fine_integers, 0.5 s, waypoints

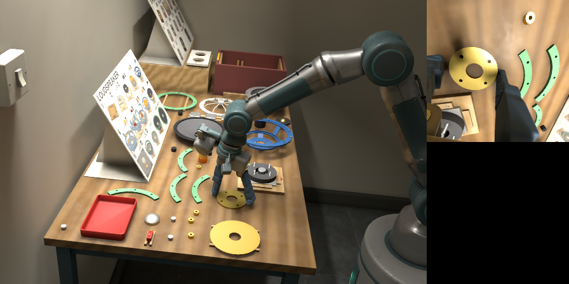R 584 145 16, 15 1 -99, 99 7 15, 90. Base. Camera 185 1121 762, 35 -80 -49, -90 -44 8
58397,14488,1636,20731,22199,1641,8986,0,0,0

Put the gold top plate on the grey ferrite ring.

53043,14361,1489,19015,23873,1719,9000,23,-13,1
